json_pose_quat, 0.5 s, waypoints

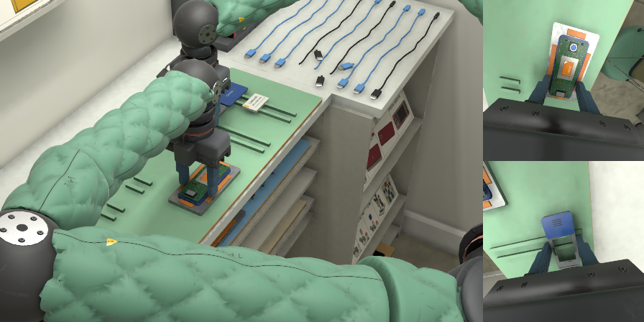R 764 36 30, 0 0 -100, 98 20 0, 48. L 625 185 34, 0 0 -100, -98 -21 0, 50. Camera -62 828 901, 51 -56 -66, -74 -67 0
{"right": {"position": [0.764, 0.036, 0.030], "rotation": [0.000, -0.632, -0.775, 0.002], "gripper": 0.048}, "left": {"position": [0.625, 0.185, 0.034], "rotation": [0.000, 0.777, -0.630, -0.002], "gripper": 0.050}}

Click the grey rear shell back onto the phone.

{"right": {"position": [0.764, 0.036, 0.029], "rotation": [0.000, -0.632, -0.775, 0.001], "gripper": 0.039}, "left": {"position": [0.625, 0.185, 0.049]}}
